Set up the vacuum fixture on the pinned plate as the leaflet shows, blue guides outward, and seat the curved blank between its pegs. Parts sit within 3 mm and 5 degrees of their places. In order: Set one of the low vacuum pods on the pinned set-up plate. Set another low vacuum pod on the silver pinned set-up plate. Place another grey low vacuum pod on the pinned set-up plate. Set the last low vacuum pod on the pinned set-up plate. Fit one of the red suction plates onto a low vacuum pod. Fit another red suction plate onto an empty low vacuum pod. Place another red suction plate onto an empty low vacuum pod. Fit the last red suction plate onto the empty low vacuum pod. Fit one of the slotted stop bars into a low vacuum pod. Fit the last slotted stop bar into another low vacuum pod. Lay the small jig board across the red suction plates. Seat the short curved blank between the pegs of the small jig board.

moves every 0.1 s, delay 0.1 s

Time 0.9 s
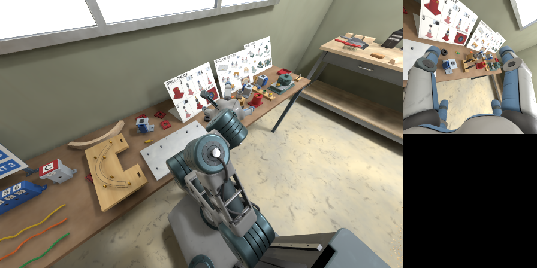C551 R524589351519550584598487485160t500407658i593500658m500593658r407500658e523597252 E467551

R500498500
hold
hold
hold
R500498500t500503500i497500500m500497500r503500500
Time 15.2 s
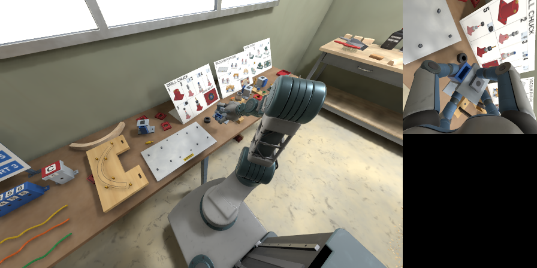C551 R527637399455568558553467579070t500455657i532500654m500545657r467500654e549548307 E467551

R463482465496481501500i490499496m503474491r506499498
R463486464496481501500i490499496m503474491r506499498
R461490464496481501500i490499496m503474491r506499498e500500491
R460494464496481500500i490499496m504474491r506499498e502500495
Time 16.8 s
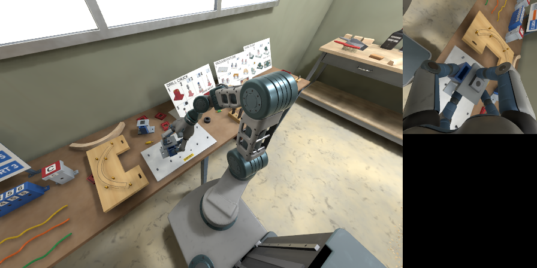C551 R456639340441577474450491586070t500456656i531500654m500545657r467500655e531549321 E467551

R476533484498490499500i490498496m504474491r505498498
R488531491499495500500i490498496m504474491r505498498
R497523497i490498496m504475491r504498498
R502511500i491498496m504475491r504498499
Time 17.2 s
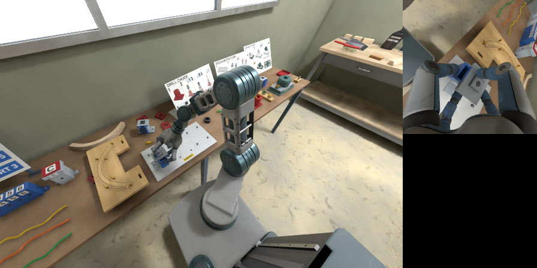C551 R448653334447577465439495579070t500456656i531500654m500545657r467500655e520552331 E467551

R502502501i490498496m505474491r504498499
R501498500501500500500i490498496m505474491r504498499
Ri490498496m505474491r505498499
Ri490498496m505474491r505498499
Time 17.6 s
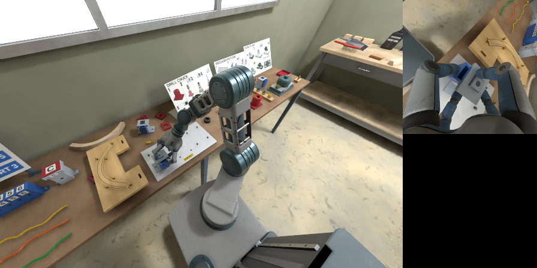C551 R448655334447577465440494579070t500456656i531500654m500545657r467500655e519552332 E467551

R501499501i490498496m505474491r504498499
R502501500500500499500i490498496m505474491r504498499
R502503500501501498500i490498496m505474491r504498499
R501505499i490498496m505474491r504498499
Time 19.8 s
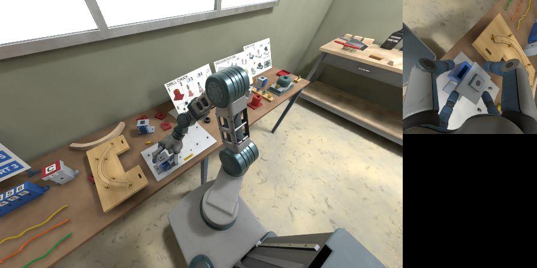C551 R448660334448579466440495580089t500445658i552500657m500553657r448500657e517553333 E467551

R515478510t500501500
R516475510
R512472508
R507469506
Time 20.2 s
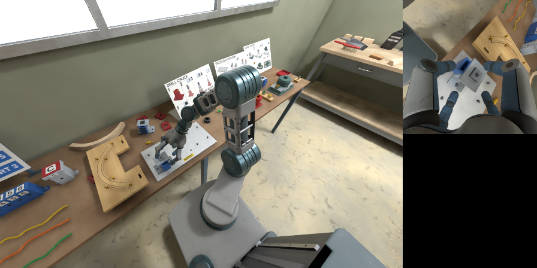C551 R454650338448579466440495580088t500447658i552500657m500553658r448500657e526550328 E467551

R503463503
R499456500
R498460498
R498470498
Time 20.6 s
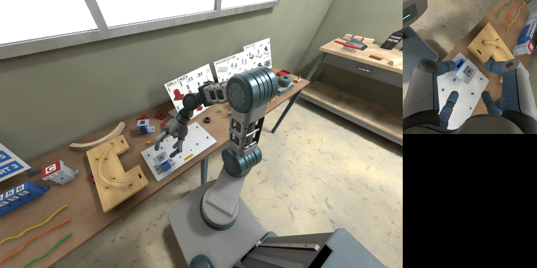C551 R455633339448579467440495580087t500447658i552500657m500553658r448500657e531548320 E467551

R498483499
hold
hold
hold
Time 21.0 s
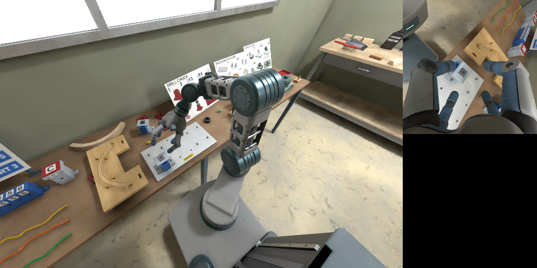C551 R455627339448579466440495580087t500447658i552500657m500553658r448500657e531548319 E467551

hold
B497500495
B489500486
B480500473
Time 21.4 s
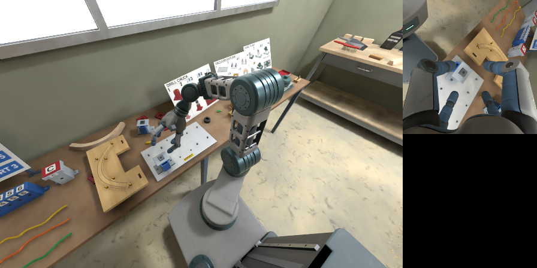C552 R455627339448579466440495580087t500447658i552500657m500553658r448500657e532548318 E467551

B471501462
R501499500 B464502451
B457502443
B451503437
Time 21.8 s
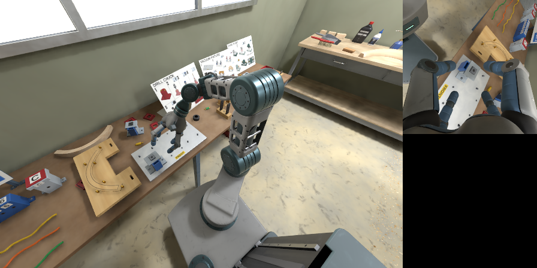C551 R455627339448579466440495580087t500447658i552500657m500553658r448500657e534548317 E467551

R501500499 B447503431
B444504427
B442504425
B441504424
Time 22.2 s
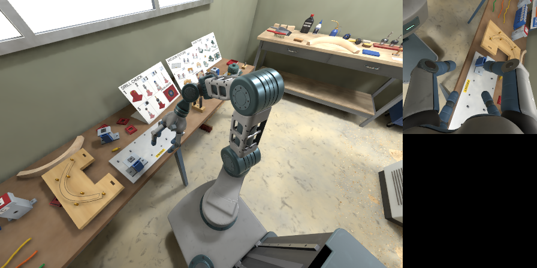C551 R455627339448578466440495580087t500447658i552500657m500553658r448500657e535548316 E467551

B442504426
B445504429
B449504434
R499500500 B454503442
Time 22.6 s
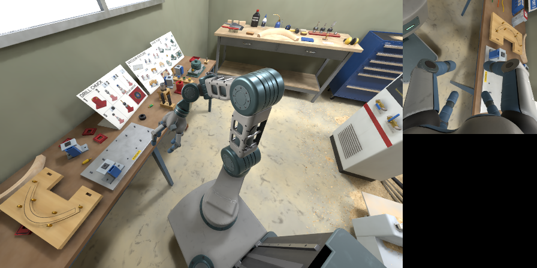C551 R455627339448578466440495580087t500447658i552500657m500553658r448500657e534548317 E467551

B460502451
B467502459
B475501468
R499500500 B484501480
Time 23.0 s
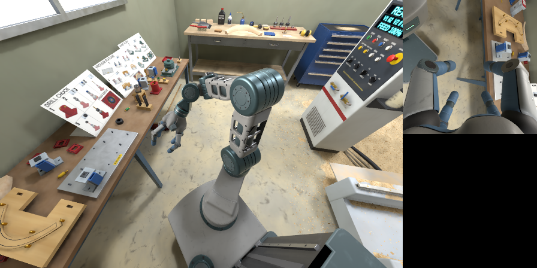C551 R455627339448578466440495580087t500447658i552500657m500553658r448500657e532548318 E467551

B493501491
R498501500 B502501495
B509501492
B517501485
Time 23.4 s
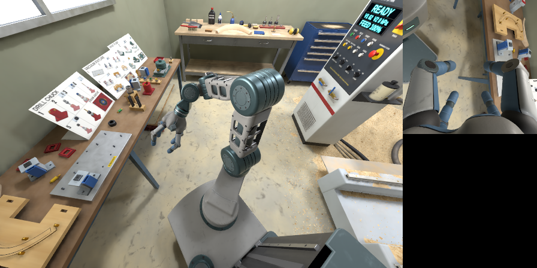C551 R455627339448578466440495580087t500447658i552500657m500553658r448500657e531548320 E467551

B524500477
R500500502 B531500469
B537499464
B543499461
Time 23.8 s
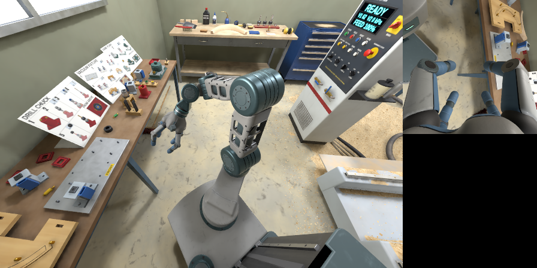C551 R455627339448579466440495580087t500447658i552500657m500553658r448500657e531548321 E467551

B549498457
B554498453
B559497449
B563496447
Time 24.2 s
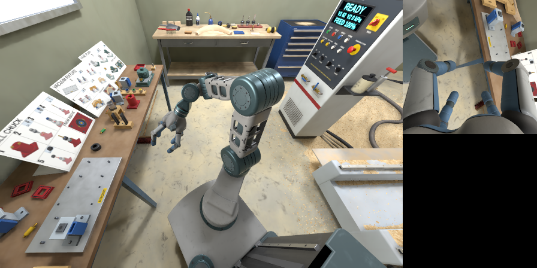C551 R455627339448579466440495580087t500447658i552500657m500553658r448500657e530548322 E467551

B566496445
B568496445
B570495444
B571495443
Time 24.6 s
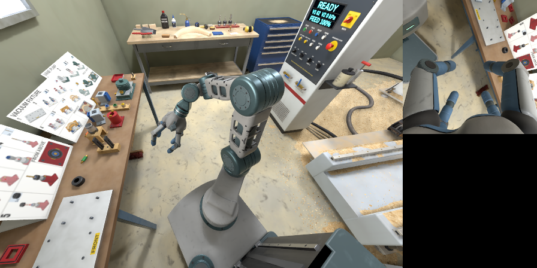C551 R455627339448579466440495580087t500447658i552500657m500553658r448500657e530548322 E467551

R501500501 B571495445
B570496447
B568496449
B566496450
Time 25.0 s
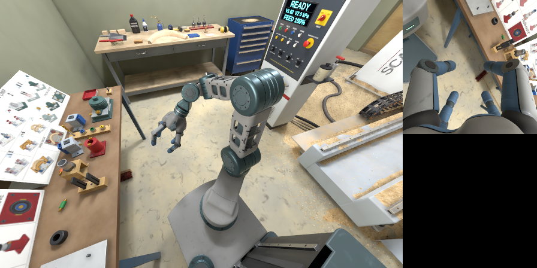C551 R455627339448579466440495580087t500447658i552500657m500553658r448500657e530548322 E467551

B563496451
B559496455
B554497460
B550497465
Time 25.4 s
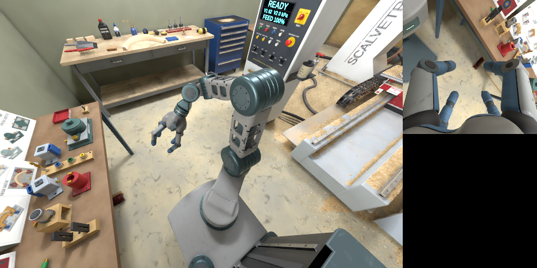C551 R455627339448579466440495580087t500447658i552500657m500553658r448500657e531548321 E467551

R500500499 B544498468
B538498472
B531498477
B525499482
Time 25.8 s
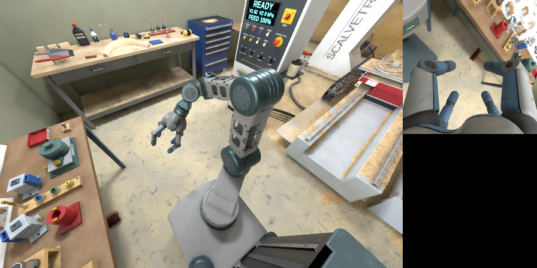C551 R455627339448578466440495580087t500447658i552500657m500553658r448500657e531548320 E467551

R500500499 B518499490
B510499495
R500499499
R500499499500500500500 B502499502
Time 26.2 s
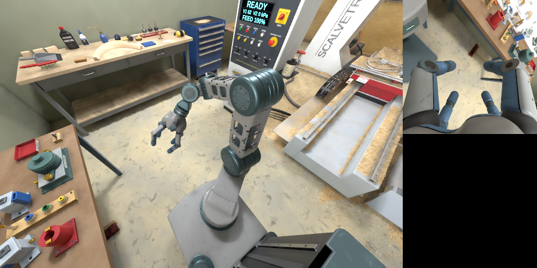C551 R455627339448578466440495580087t500447658i552500657m500553658r448500657e531548319 E467551

B504499508
B507499516
R500500500 B509499524
B512499532
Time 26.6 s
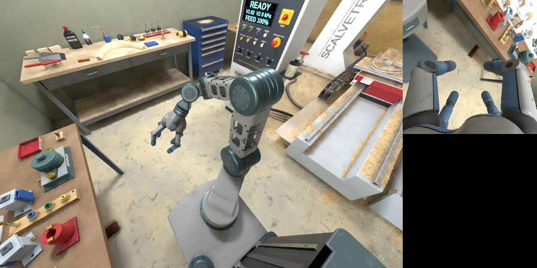C551 R455627339448578466440495580087t500447658i552500657m500553658r448500657e530548320 E467551

B515500539
R499500500 B518500546
B520500552
B522501559
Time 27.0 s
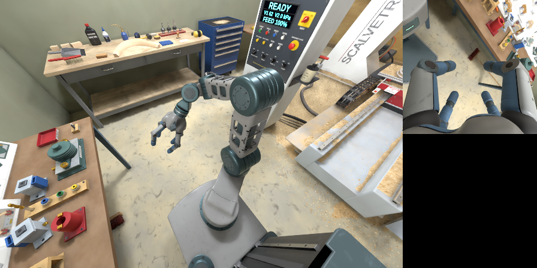C551 R455627339448578466440495580087t500447658i552500657m500553658r448500657e529548320 E467551

B524501566
B526501571
R499500500 B528502575
B530502581
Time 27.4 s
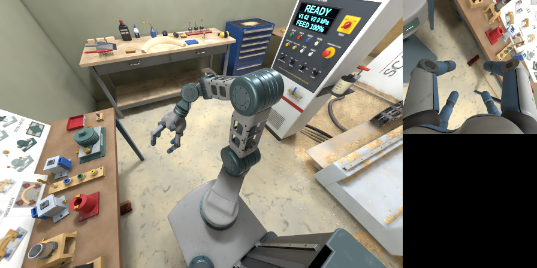C551 R455627339448578466440495580087t500447658i552500657m500553658r448500657e528548321 E467551

B531503583
B532503585
R500500499 B533504587
B535504587
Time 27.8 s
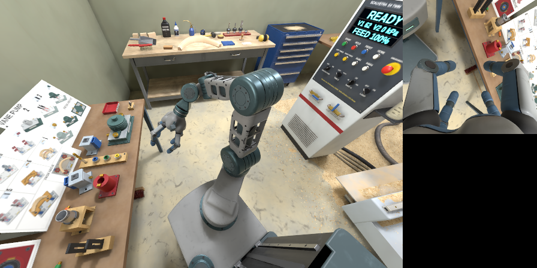C551 R455627339448578466440495580087t500447658i552500657m500553658r448500657e528548321 E467551

B536504587
B536504587
B535504587
B535504586
